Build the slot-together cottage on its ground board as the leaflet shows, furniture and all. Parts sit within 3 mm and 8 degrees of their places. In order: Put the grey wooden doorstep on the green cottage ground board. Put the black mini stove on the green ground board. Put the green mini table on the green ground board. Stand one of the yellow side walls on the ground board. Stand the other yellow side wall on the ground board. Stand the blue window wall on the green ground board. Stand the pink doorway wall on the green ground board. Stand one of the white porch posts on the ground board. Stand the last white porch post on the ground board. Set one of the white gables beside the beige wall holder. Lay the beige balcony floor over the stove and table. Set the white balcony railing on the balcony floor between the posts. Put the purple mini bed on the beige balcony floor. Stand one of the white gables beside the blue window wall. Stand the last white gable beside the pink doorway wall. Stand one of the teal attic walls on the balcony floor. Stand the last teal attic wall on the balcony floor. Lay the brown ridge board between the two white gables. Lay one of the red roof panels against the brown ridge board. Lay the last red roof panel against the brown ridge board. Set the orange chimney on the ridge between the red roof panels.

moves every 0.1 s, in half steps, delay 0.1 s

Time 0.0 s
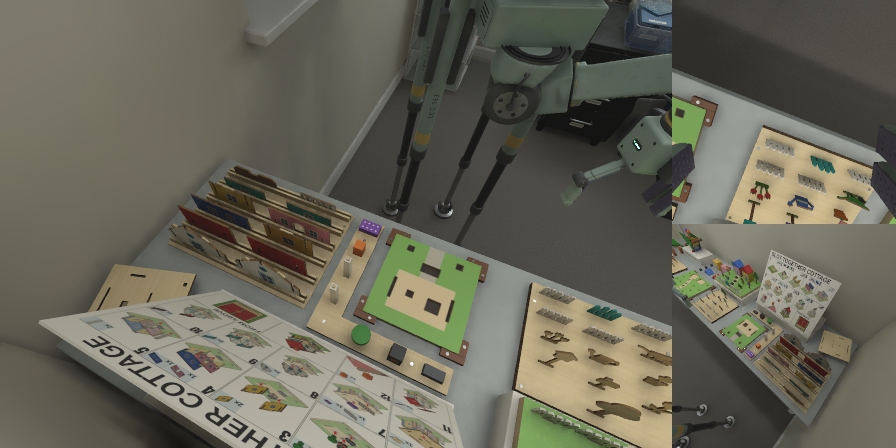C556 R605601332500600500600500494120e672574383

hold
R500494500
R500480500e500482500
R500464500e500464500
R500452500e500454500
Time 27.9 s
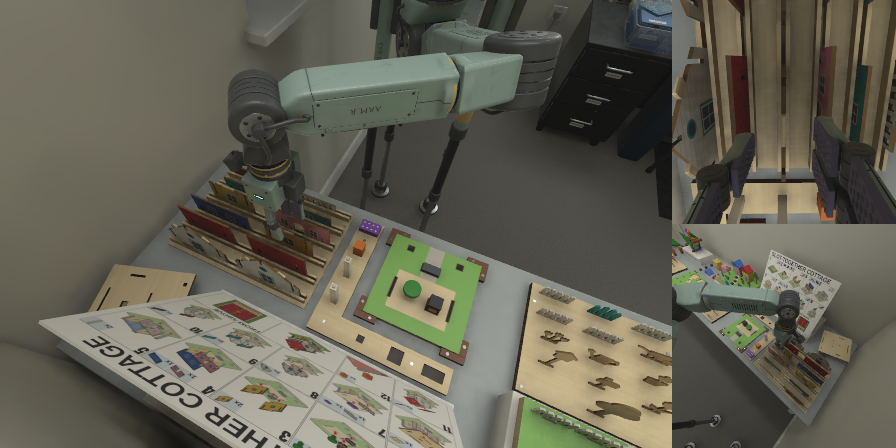C556 R474623339500600501543499590043e561564362

hold
R500500500
hold
R500502500500500500481
R500510500
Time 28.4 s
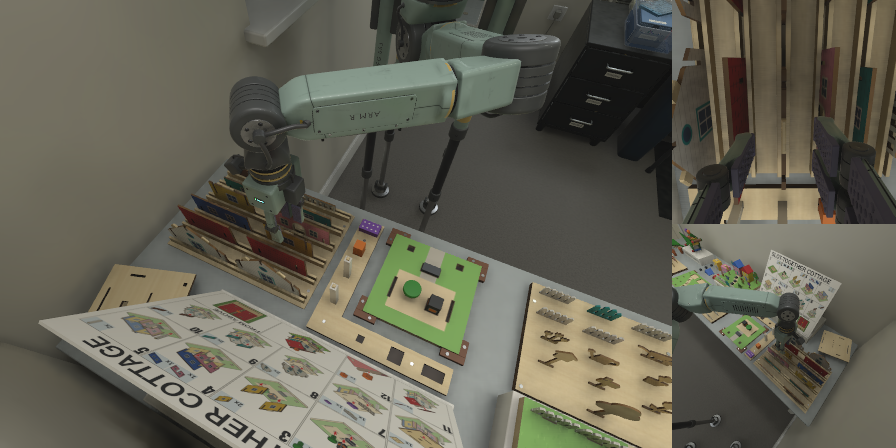C556 R474625339500600501543499590043e561565362

R500522500
R500534500
R500538500498500499500
R500532500
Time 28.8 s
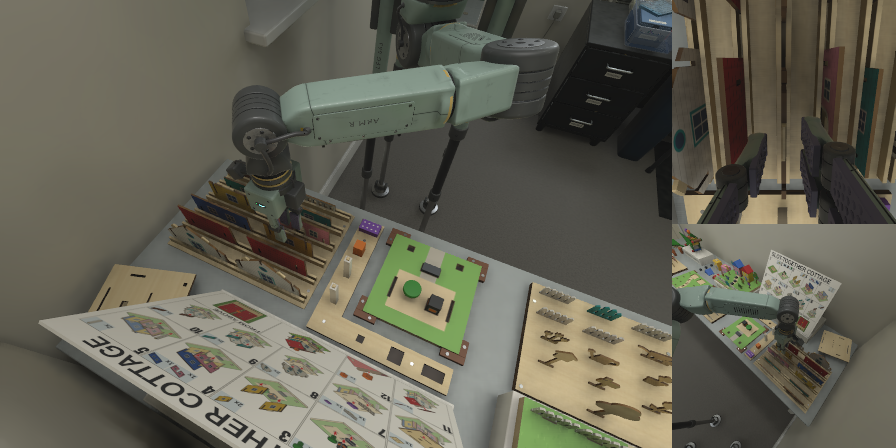C556 R474630339500600501543499590024e561567361

R500522500
R500512500
hold
hold
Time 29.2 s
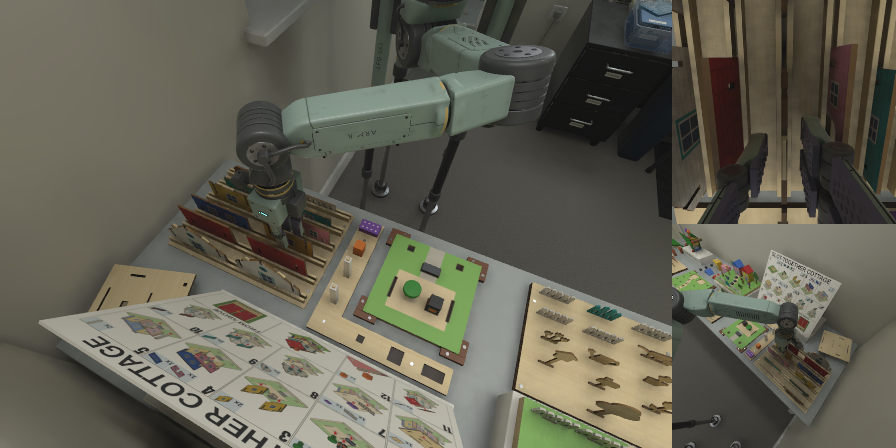C556 R474634339501600500543500590024e561569361

hold
R500498500500500500476
hold
hold
hold
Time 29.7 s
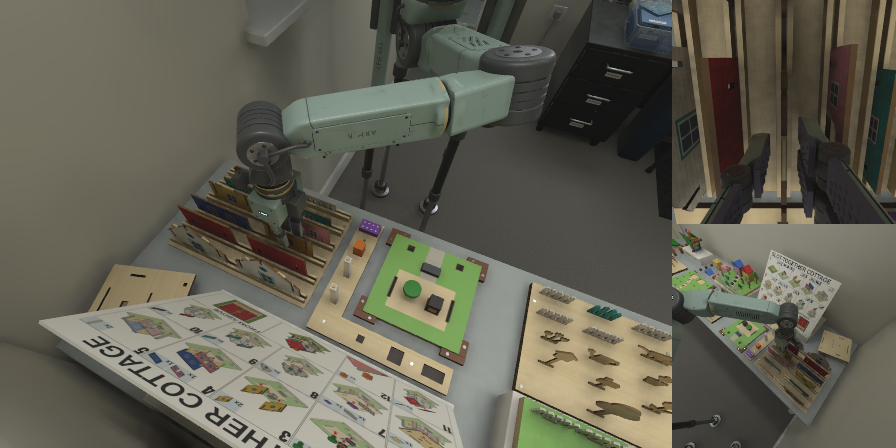C556 R474634339501600500543500590013e561568361

hold
hold
hold
hold
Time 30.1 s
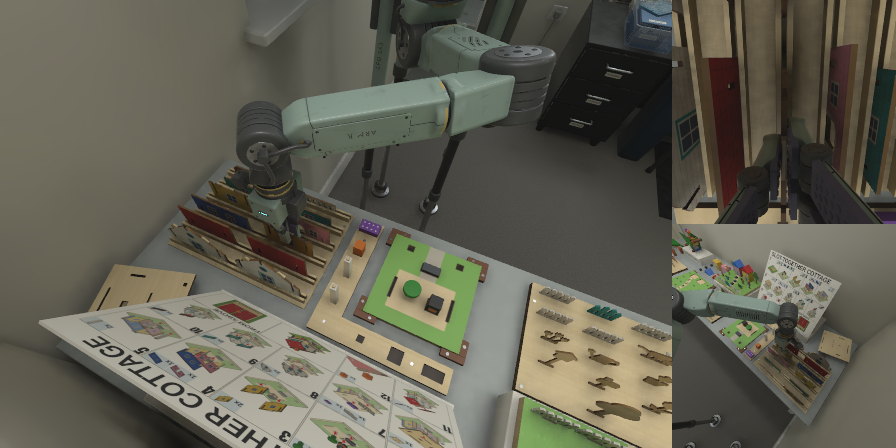C556 R474634339501600500543500590003e561568361

hold
hold
R500492500
R500474500
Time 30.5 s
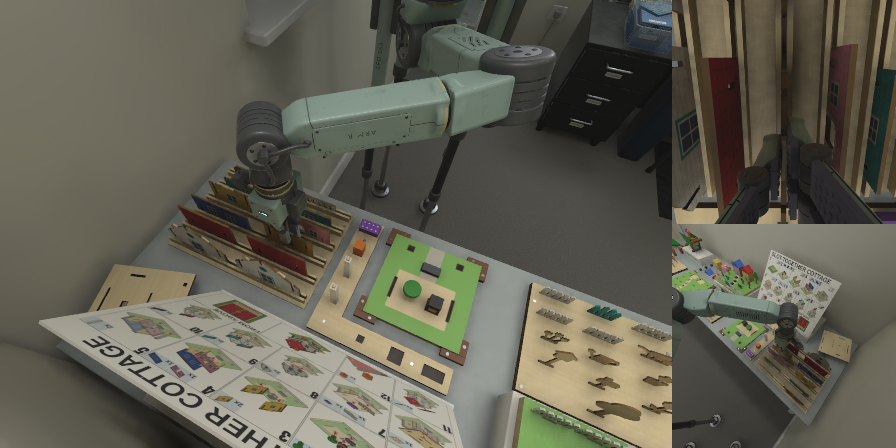C556 R474633339501600500543500590003e561568361

R505458498500492500500
R512452496500480500500
R526456493500470500500e524498505
R543462489500464500500e539508505
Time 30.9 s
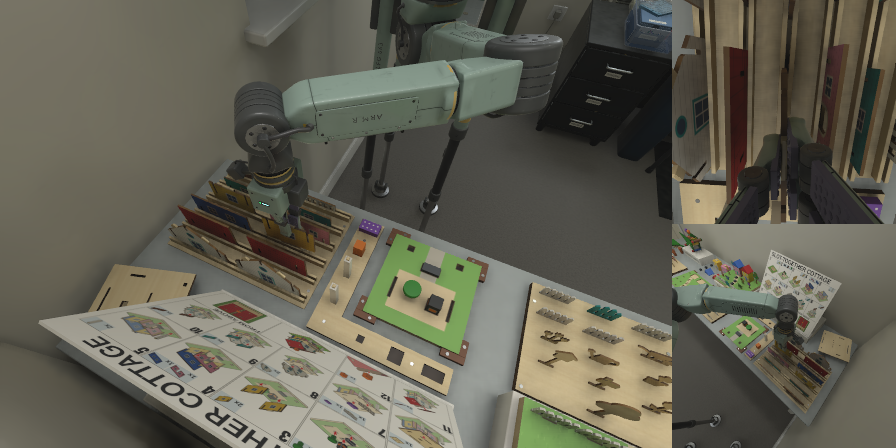C556 R476624338500600500532500595003e563565362

R560468485502460501500e551498512
R572472481500460500500e558482521
R582472479500462500500e562478527
R589472477501462498500e566484529
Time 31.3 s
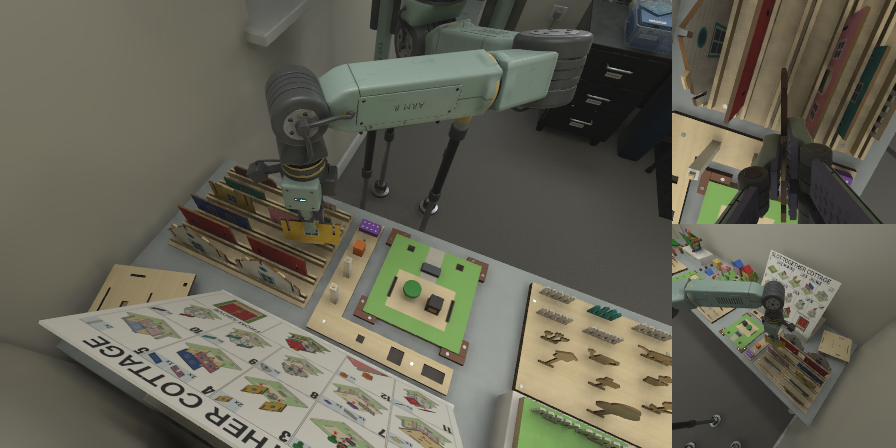C556 R490618335500600500504500600003e575563366

R594470471501460498500e565508521
R591468465500460500500e558510521
R589476460500462500500e551502524
R591490456501462498500
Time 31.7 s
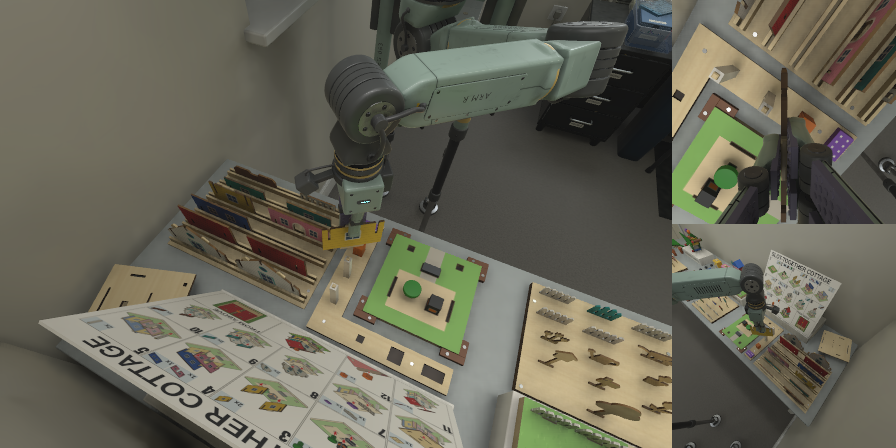C556 R510612328500600500476500597003e588564371

R591506455501462498500
R591516456501462498500
R593522455500460500500
R588524458498460499500
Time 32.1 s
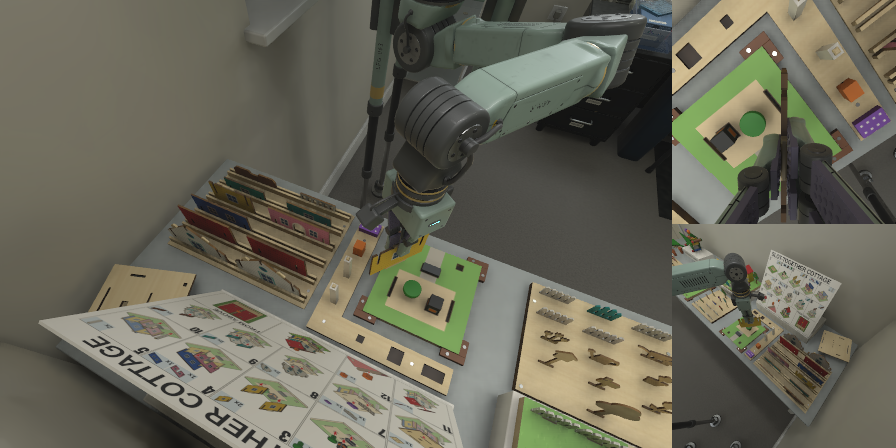C556 R529614318500600501450499586003e597565376

R584524458498460499500
R578524460501462498500
R569524461500462500500
R555528464498462499500
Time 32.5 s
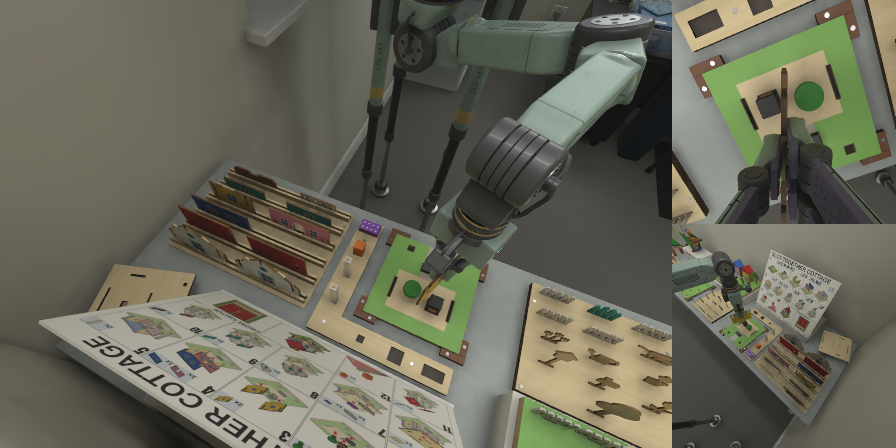C556 R546620310500600501427499569003e602567379

R539532472498462499500
R524538482501462498500
R513538490500468500500
R504536495498480499500
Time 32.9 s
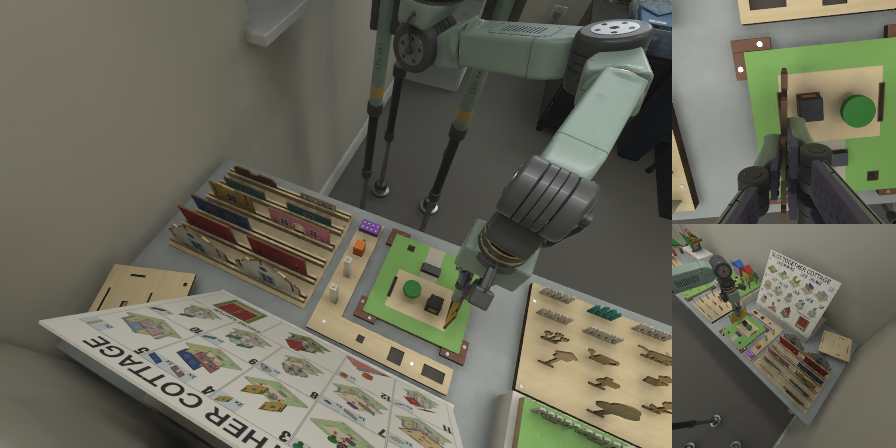C556 R552627305500600501412500547003e604570379

R501524498498490499500
R500510500
hold
R500500500
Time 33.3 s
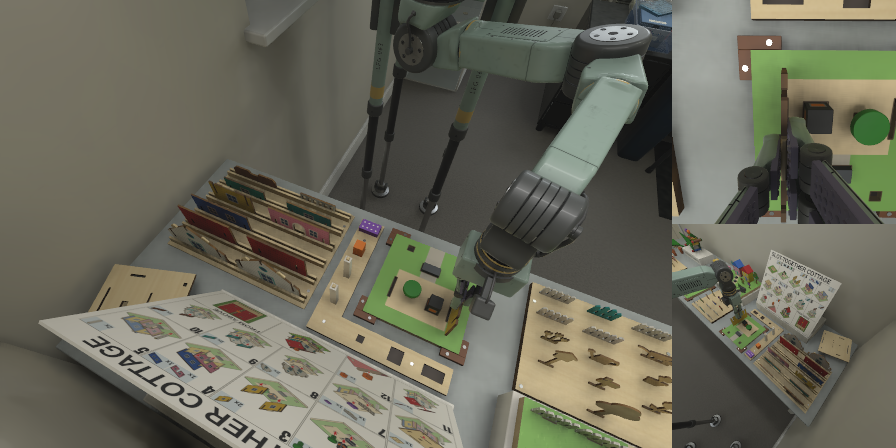C556 R552630305500600500410500543003e604571379

hold
R498502499
R497504501502500501500
R497506501
R499506502
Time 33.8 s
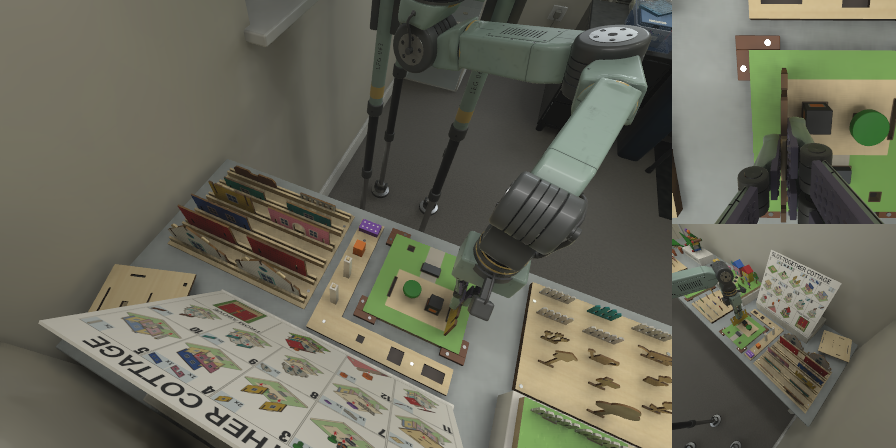C556 R551631305500600501410500543003e604572379

R500506500
R500506500
R500508500
R500508500
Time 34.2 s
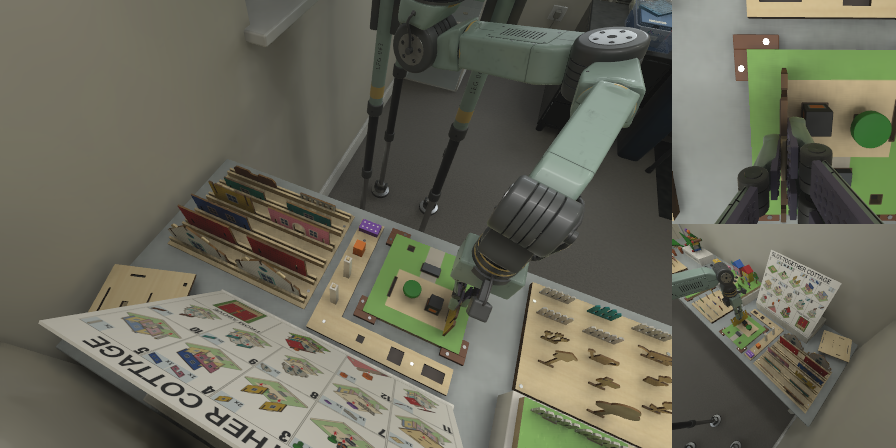C556 R551632305500600501410500543003e604572378

R500508500
R500510500
R500508500
hold
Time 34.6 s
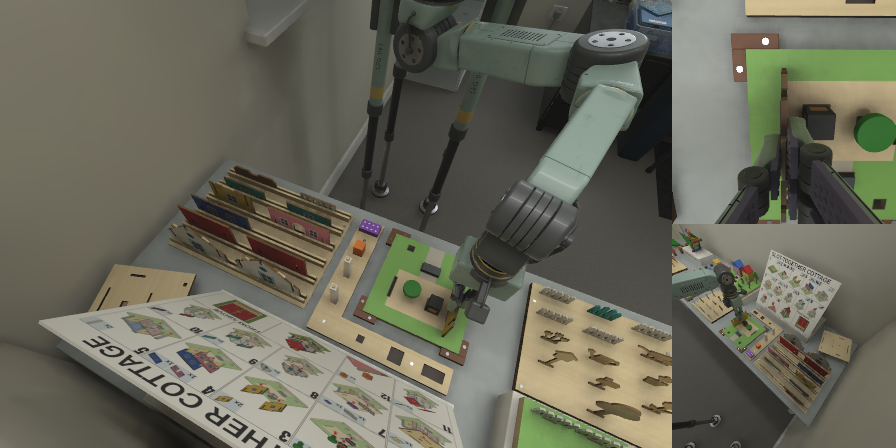C556 R551634305500600501410500543003e604573378

hold
R500504500500500500518
hold
hold
hold
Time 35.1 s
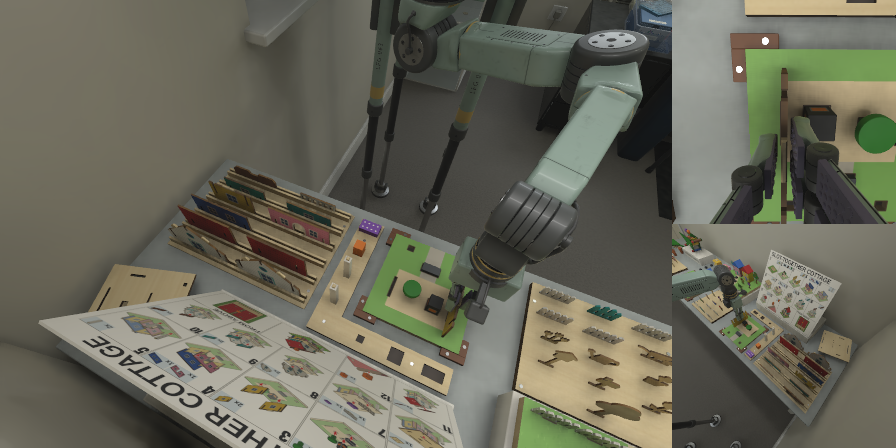C556 R551634305500600501410500543018e604573378

hold
hold
R500490500
R500472500
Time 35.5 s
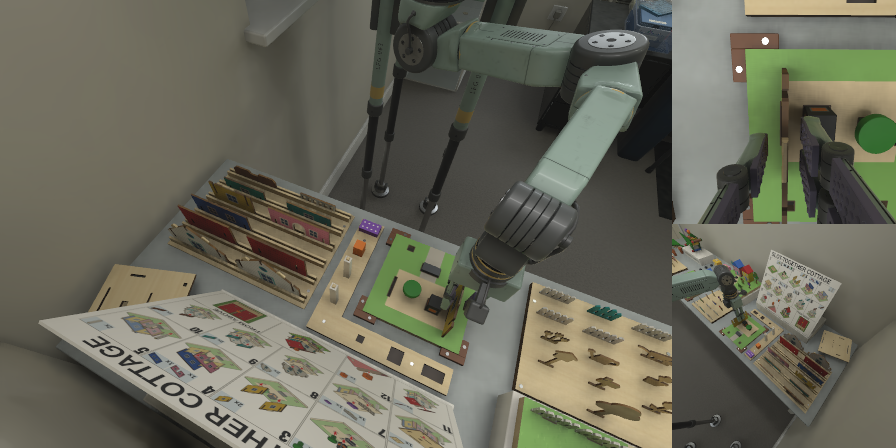C556 R551634305500600501410500543024e604573378

R500456500500502500500
R497448501500508500500
R481448510500518500500
R457454526500528500500
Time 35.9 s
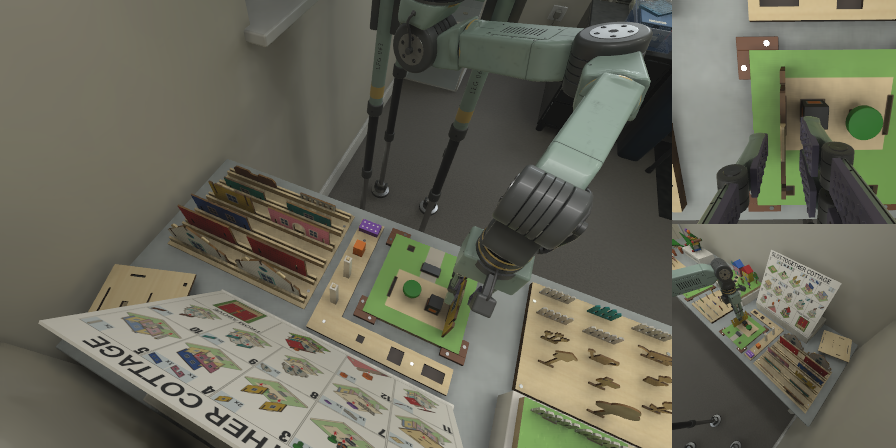C556 R551625306500600501412500547024e603569379

R430468541500534500500
R414484549500536500500
R405496550500536500500
R400502551502536501500
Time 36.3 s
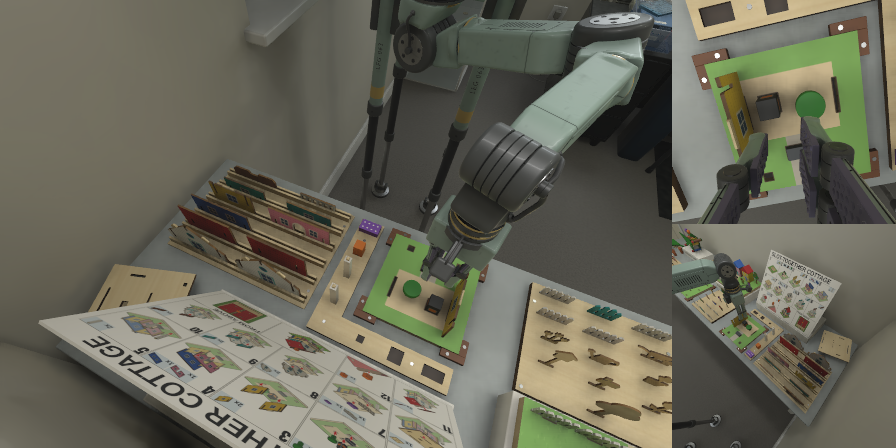C556 R536619314500600500426500567024e599566377

R403504548502536501500
R403506550500536500500
R403508550500536500500
R403506550502536501500
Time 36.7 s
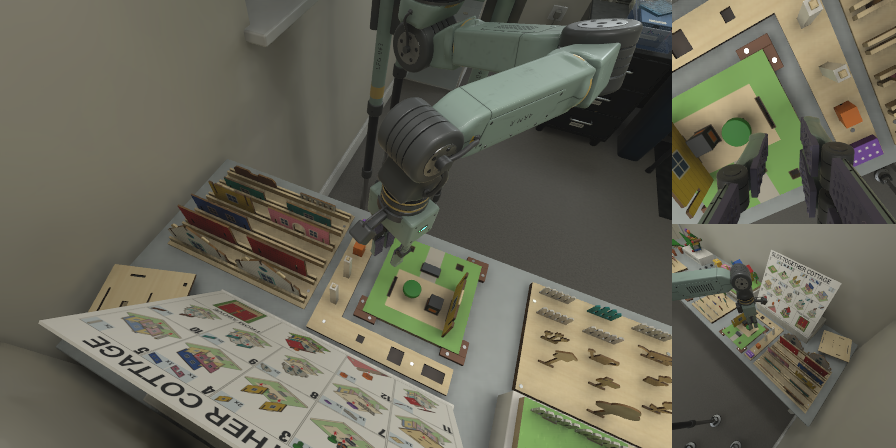C556 R516620324501600500445500584024e590566372

R402504551501538503500
R402502551499538502500
R406502553500536500500
R405500555500536500500
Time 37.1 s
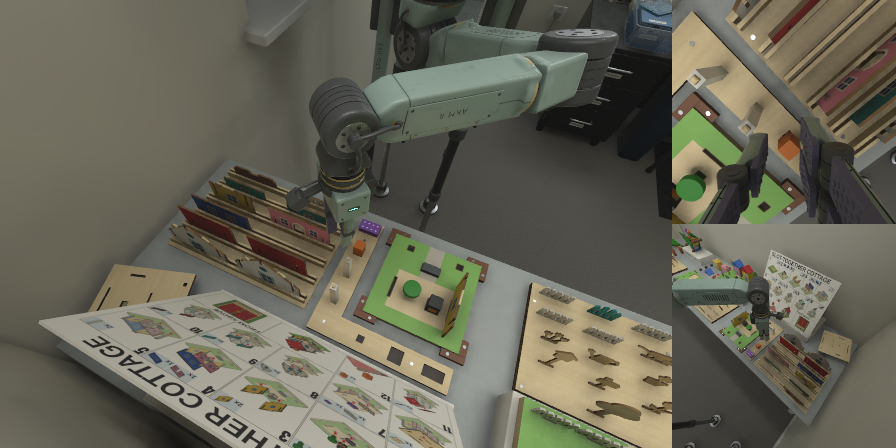C556 R495621335500600500470500595024e578566366

R405498555502536501500
R407496555501536503500
R407498555499536502500
R407500555499538502500
